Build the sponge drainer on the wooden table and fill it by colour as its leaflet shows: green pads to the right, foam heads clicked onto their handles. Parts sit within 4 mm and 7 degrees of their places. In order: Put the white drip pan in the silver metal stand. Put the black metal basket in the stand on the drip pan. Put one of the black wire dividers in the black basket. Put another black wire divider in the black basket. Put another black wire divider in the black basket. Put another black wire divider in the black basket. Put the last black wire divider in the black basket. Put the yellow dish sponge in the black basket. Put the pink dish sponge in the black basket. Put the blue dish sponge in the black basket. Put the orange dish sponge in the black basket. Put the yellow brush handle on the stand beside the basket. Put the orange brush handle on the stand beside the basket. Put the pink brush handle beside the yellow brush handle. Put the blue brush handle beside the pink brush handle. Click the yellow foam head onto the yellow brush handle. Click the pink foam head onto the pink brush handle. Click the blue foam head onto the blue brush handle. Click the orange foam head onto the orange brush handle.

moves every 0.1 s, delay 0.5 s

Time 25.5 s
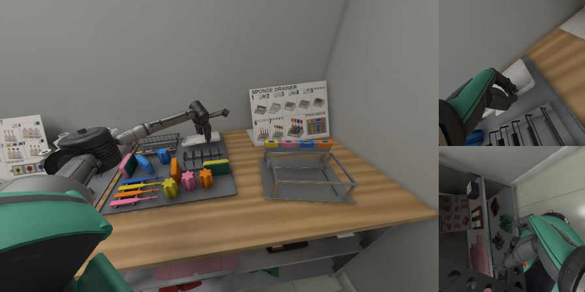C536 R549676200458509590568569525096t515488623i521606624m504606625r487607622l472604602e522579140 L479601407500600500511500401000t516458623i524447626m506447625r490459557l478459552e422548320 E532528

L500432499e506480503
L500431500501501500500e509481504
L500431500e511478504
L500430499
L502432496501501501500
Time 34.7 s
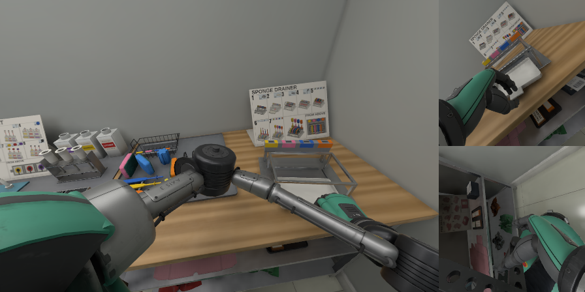C536 R550676200458509590568569525096t515488623i521606624m504606625r487607622l472604602e522580140 L568607302504596529489529405016t515469624i524437625m506437626r490459566l478461560e492562311 E532528

L499506500
L499511502501501501500
L500509509
L502503517500500500500
L503500524
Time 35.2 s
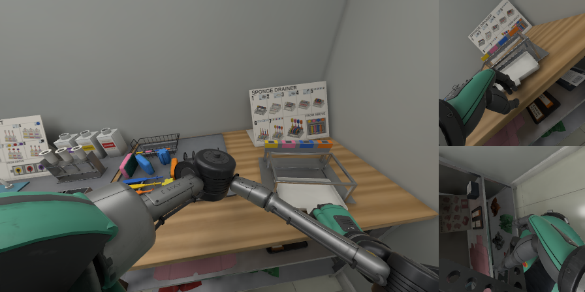C536 R550676200458509590568569525096t515488623i521606624m504606625r487607622l472604602e522580140 L567612301504596529489529405016t515469624i524437625m506437626r490459566l478461560e492563311 E532528

L503500526
L503500526
L503499524e494493506
L502499518e497494505
L501499512
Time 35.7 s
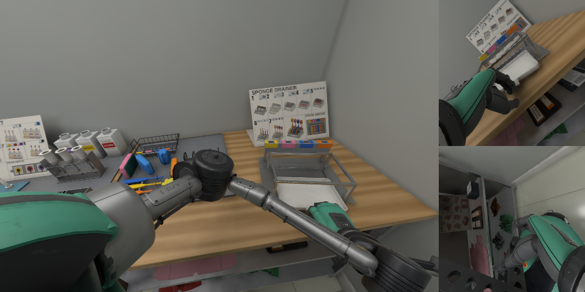C536 R549676200458509590568569525096t515488623i521606624m504606625r487607622l472604602e522580140 L567615306503596529488529405016t515469624i524437625m506438625r490459566l478461560e490564312 E532528

L501501507
L501499506
L501500504
hold
hold
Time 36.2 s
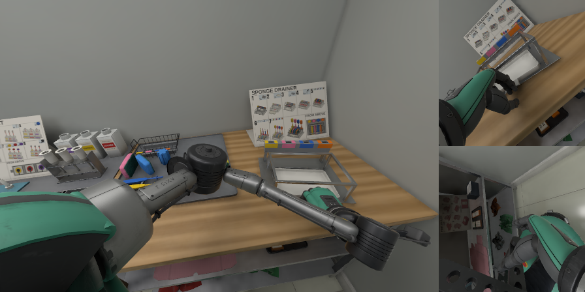C536 R549676200458509590568569525096t515488623i521606624m504606625r487607622l472604602e522580140 L568615317503596529488529405016t515469624i524437625m506438625r490459566l478461560e487561314 E532528

hold
L498495490t500506500i499494500m501493500
L497487480t500511500i499489500m501485500
L497470476t500516500i500485500m500482500
L498455480t500517500i500483500m500483500e507483501
L499442487t500518500i500483500m500485500e507474503
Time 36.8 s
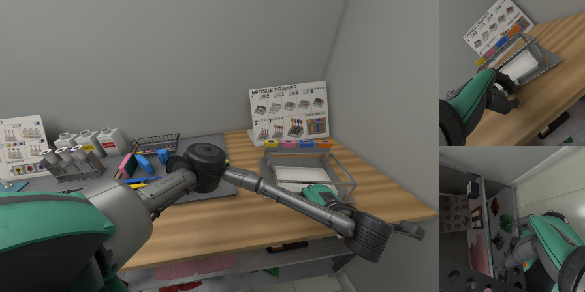C536 R549676200458509590568569525096t515488623i521606624m504606625r487607622l472604602e522579140 L569615318504596529488529405016t515469624i524437625m506438625r490459566l478461560e487561315 E532528

L499436495500499500500t500518500i500483500m500485500e506460506
L494435504499498500500t500518500i500483500m500484500e500448509
L487438512498498500500t500516498i500487499m500484500e488443512
L474452524498498500500i500492499e469444516
L461468535497497500500i500495499e453448517
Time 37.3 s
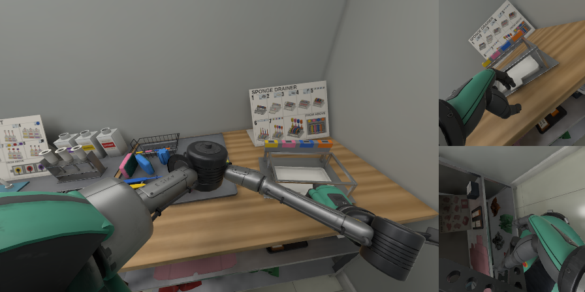C536 R549676200458509590568569525096t515488623i521606624m504606625r487607622l472604602e522580140 L568602310504596529488529405054t515487625i524418625m507417625r490459566l478461560e489556315 E532528

L452485543497497501500e443468517
L450495545497497501500e439488515
L450502545497497501500e437501512
L450503545498497500500e439503506
L450503545498497500500
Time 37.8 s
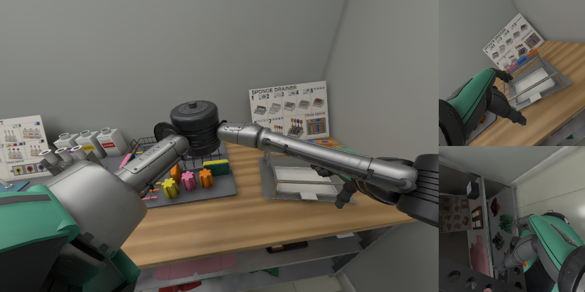C536 R549676200458509590568569525096t515488623i521606624m504606625r487607622l472604602e522580140 L560574315504596528491528404096t515511623i524396625m507395626r490459566l478461560e479529322 E532528

L450503545498497500500
L450503545497497500500
L449503544498497500500e447505487
L449503543498497500500
L449502542498497500500
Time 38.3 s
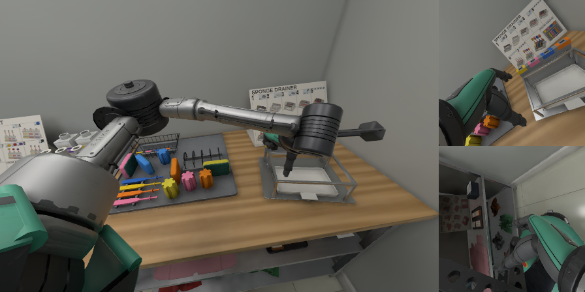C536 R549676200458509590568569525096t515488623i521606624m504606625r487607622l472604602e522579140 L535572338502597523496523403096t515512623i524394624m507394625r490459566l478461560e447527326 E532528

L447504542497497501500
L446503542498496500500
L446503540498496500500
L445503538498496500500
L444503536498497500500
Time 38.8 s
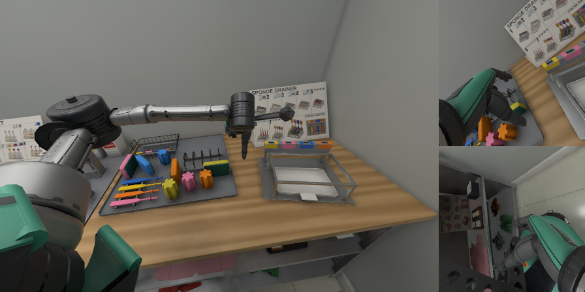C536 R550677200458509590568568525096t515488623i521606624m504606625r487607622l472604602e522580141 L510575360501598519500519402096t515512623i524394624m507394625r490459566l478461560e421532320 E532528

L443503535498497499500
L442504534497497499500
L442503533497496500500
L441503531498496500500
L440504529498496500500
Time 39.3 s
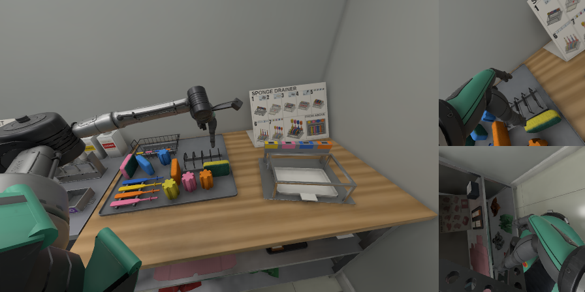C536 R550677200458509590568569525096t515488623i521606624m504606625r487607622l472604602e522580141 L483576381500599514506514401096t515512623i524394624m507394625r490459566l478461560e405536310 E532528

L439503528498496499500
L439503528497496499500
L439505528497496500500
L440508527498496500500
L443517525498496500500
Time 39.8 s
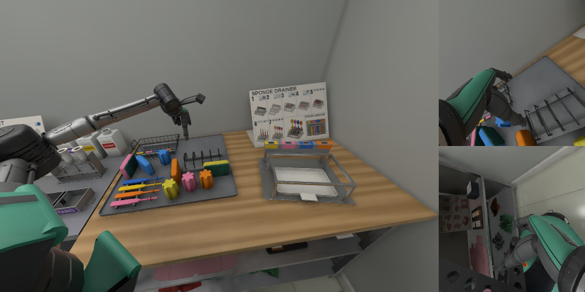C536 R550677200458509590568569525096t515488623i521606624m504606625r487607622l472604602e522580141 L453578397500600509512509401096t515512623i524394624m507394625r490459566l478461560e398538304 E532528

L449528523498496500500
L462540517498497500500e511502512
L476547512499498500500
L489541506
L497531502
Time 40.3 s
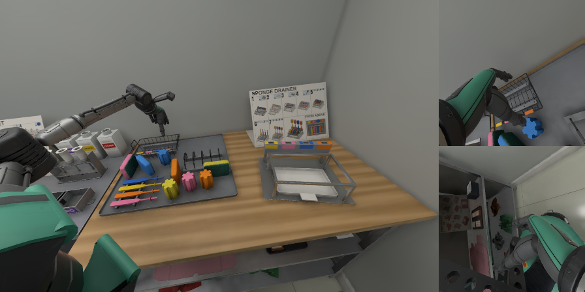C536 R550677200458509590568569525096t515488623i521606624m504606625r487607622l472604602e522580141 L423582411501600503519503402096t515512623i524394624m507394625r490459566l478461560e399538305 E532528

L501516500
L501506500500499500500
hold
L501500500
hold
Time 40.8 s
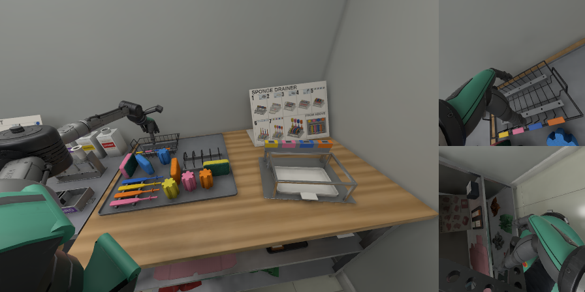C536 R549676200458509590568569525096t515488623i521606624m504606625r487607622l472604602e522580140 L408600417501600500522500403096t515512623i524394624m507394625r490459566l478461560e404540309 E532528

hold
hold
L501499501
hold
hold
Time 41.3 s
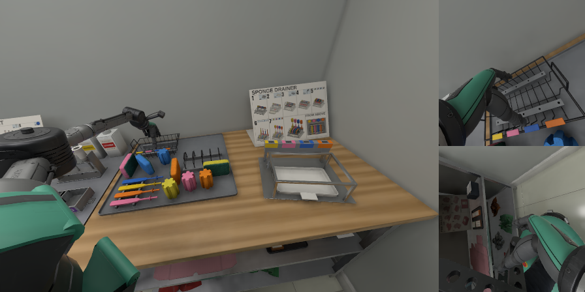C536 R550676200458509590568569525096t515488623i521606624m504606625r487607622l472604602e522580140 L408603417501600500523500403096t515512623i524394624m507394625r490459566l478461560e405541310 E532528

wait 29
L499502500500500501500
L498505500
L498512500
L499517500
L499522500
L499523500
L500520500
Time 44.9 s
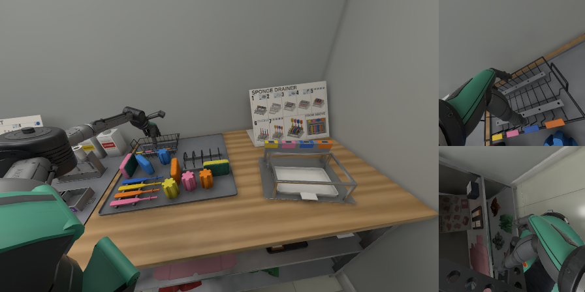C536 R549676200458509590568569525096t515488623i521606624m504606625r487607622l472604602e522580140 L408604418501600500523500403096t515512623i524394624m507394625r490459566l478461560e405541310 E532528

L500514500
L500507500
hold
hold
hold
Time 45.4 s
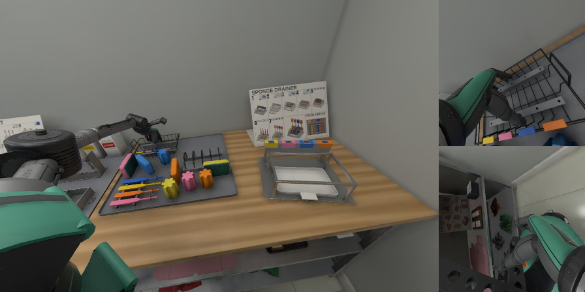C536 R550676200458509590568569525096t515488623i521606624m504606625r487607622l472604602e522580140 L408613418501600500523500403096t515512623i524394624m507394625r490459566l478461560e407544312 E532528

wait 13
Lt500491502i500505501m500505500
hold
Lt500495502m500505500
Lt500489502i500505501
Lt501469503i499514503m499513501r500500498l501499498
Lt502451499i499523504m499522500r500500497
L500498500t503446496i498527504m499527500l501500497
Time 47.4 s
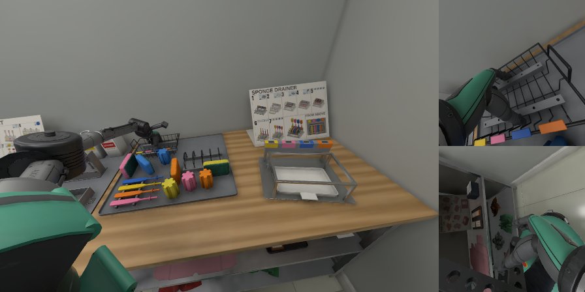C536 R549676200458509590568569525096t515488623i521606624m504606625r487607622l472604602e522580140 L408616418501600500523500403096t515510623i524397625m507396625r490459566l478461560e408544312 E532528

L500492500m500527499r500500497l501500497
L500482500t502449496i498529504r500500497
L501469500i498530504m500528499l500500498
L501455499r500500497l500500498
L502443499500501500500
